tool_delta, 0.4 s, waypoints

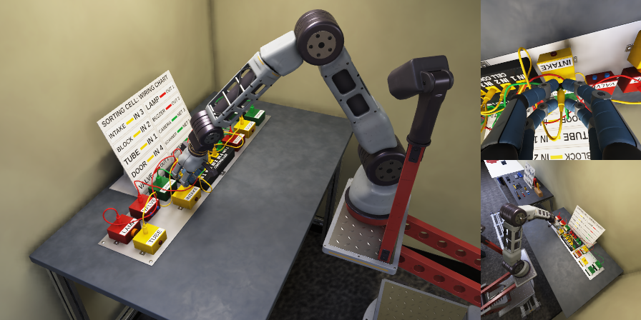R -194 819 1008, -36 90 24, -60 -2 -80, 4, tips 19 -10 147, 18 10 146, -18 12 147, -18 -12 147. Base. Camera 930, -1 60 80, 100 2 0

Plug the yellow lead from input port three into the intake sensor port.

R520506517502500500499t500500500i500500500m500479490r500521490 B500500500
